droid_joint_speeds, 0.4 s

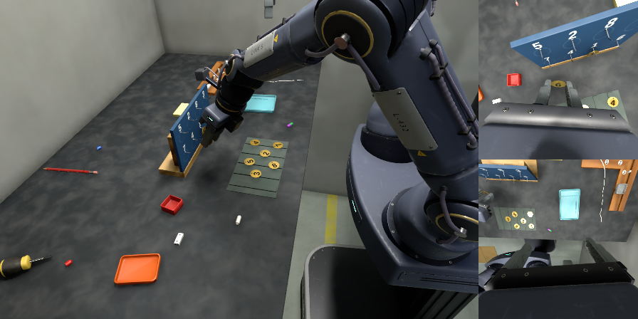R joints 4 6 6 76 -21 98 0, 406 -322 345, 0 0 -100, 0 -100 0, 110. L joints -27 43 9 94 -56 39 43, 537 -38 111, 46 -9 -88, -44 -89 -14, 29. Torso joints 509. Camera 355 554 577, 14 -74 -66, -99 -14 -5

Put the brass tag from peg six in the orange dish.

[0.00, 0.00, 0.00, 0.00, 0.00, 0.00, 0.00, 0.00, 0.64, -0.03, 0.28, -0.33, 0.45, 0.56, -1.41, 1.00, 0.000]
